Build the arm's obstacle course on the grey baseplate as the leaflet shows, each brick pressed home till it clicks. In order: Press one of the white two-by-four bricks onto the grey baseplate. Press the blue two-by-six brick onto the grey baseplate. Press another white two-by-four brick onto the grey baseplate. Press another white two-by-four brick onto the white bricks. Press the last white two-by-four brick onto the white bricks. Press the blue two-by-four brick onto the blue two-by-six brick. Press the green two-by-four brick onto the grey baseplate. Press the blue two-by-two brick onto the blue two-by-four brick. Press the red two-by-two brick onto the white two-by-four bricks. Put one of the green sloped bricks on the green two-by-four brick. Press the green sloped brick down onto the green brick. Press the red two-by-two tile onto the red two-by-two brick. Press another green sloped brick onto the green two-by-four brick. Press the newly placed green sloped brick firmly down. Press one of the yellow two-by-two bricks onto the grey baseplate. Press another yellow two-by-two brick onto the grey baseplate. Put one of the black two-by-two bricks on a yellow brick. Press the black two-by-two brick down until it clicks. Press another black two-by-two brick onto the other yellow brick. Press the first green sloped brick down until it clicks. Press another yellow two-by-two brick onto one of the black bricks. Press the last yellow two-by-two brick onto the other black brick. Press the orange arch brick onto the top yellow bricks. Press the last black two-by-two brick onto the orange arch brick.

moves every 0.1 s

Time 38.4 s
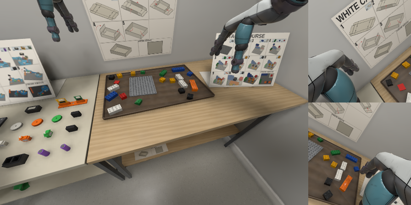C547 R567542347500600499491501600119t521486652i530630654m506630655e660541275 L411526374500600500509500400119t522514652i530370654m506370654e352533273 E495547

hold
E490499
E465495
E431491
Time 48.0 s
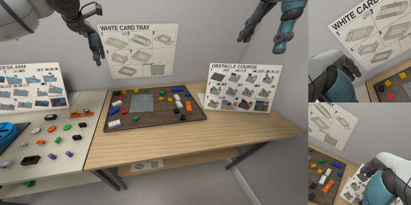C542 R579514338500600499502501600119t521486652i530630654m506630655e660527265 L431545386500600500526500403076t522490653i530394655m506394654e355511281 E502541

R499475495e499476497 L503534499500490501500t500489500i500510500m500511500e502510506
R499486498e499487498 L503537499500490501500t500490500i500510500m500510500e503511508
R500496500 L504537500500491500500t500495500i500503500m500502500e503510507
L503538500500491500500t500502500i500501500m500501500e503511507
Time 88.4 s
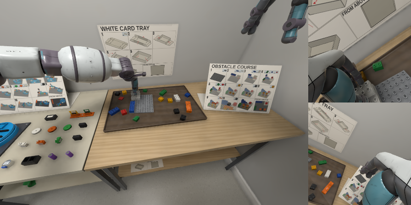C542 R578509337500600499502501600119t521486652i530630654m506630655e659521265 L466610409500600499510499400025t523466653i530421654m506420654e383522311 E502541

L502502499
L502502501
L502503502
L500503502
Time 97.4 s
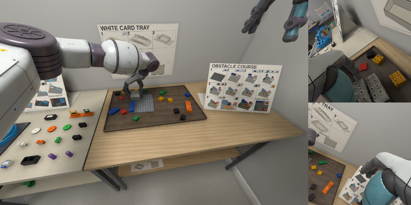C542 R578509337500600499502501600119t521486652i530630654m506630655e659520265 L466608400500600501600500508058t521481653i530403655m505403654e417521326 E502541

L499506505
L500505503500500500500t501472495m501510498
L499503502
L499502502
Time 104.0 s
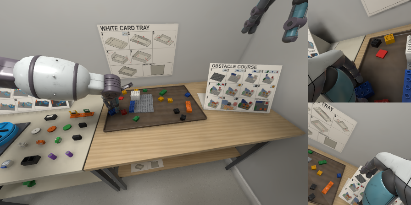C542 R578509337500600499502501600119t521486652i530630654m506630655e659520264 L437615368500600500575500434041t522472653i530411654m506411654e365517295 E502541

L500505499t500501500
hold
L500500500
Lm500499500
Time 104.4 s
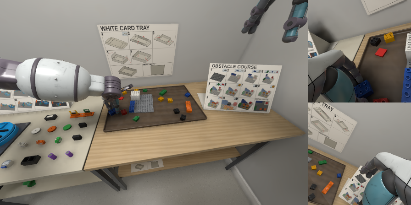C542 R578509337500600499502501600119t521486652i530630654m506630655e659520265 L437617368500600500575500434039t521472653i530412654m506412654e365518296 E502541

hold
hold
Lt500498500i500503500m500504500
Lt500496500i500504500m500505500
Li500504500m500505500
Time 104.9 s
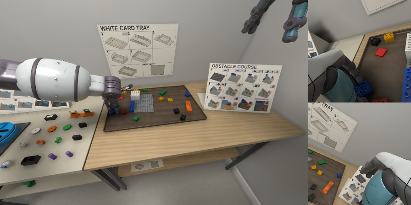C542 R578509337500600499502501600119t521486652i530630654m506630655e659520264 L437617368500600500575500434034t522469653i530415654m506415655e365518296 E502541

Lt500497500i500504500m500505500
Lt500497500i500504500m500505500
Lt500497500i500504500m500505500
Lt500501500i501500500m500501500
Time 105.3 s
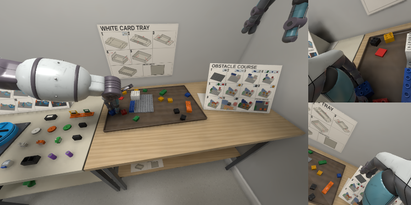C542 R578509337500600499502501600119t521486652i530630654m506630655e659520264 L437617368500600500575500434029t522468653i530419655m506420655e365518296 E502541

Lt501491498i500505498m500503498
Lt501480495i500511497m500506497
Lt502473492i499516495m500508496
L500495500
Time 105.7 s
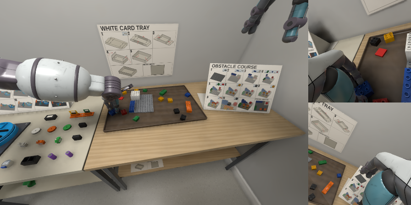C542 R578509337500600499502501600119t521486652i530630654m506630655e659520264 L437617368500600500575500434026t522466653i530420654m505420654e365518296 E502541

L501486500t502474492i499516495m501509497e500492498
L504476501500497501500e506486502
L510469502500491501500e513484508
L518472504500485500500e522486516
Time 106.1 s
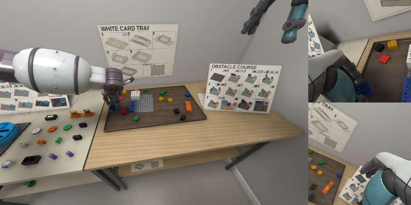C542 R578509337500600499502501600119t521486652i530630654m506630655e660521265 L440607369500600501581500441026t521466653i529420654m506420654e368513297 E502541

L525480507499480500500e532491525
L529490508499477500500e540497531
L530497508499475501500e543501532
L529500508500475501500e543505530
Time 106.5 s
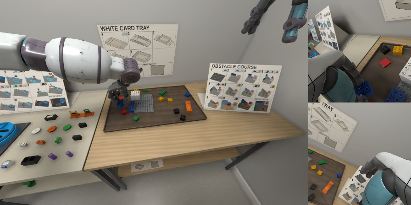C542 R578509337500600499502501600119t521486652i530630654m506630655e659520264 L452603371500600500596500471026t521466653i529420654m506420654e382511308 E502541

L529501508500475501500e542506527
L526504507499477500500e536508522
L523506506499481500500e533505518
L516509504500487500500e529497513
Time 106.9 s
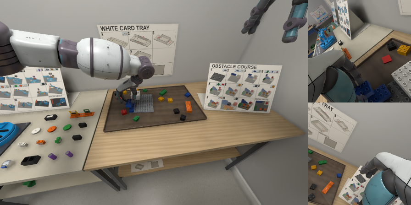C542 R578509337500600499502501600119t521486652i530630654m506630655e659520264 L462605374500600500600500502026t521466653i529420654m506420654e398514317 E502541

L509511503500492500500e521494508
L504510501
L501505500500499500500
hold
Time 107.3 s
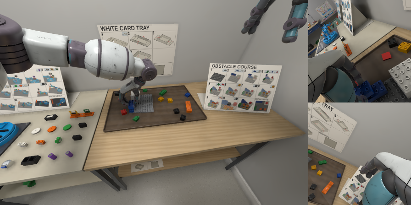C542 R578509337500600499502501600119t521486652i530630654m506630655e659520264 L464608375500600500600500507026t521466653i529420654m506420654e403513320 E502541

hold
L500500500
L500501499500502500500
L500503498501504499500
L499505499501504499500
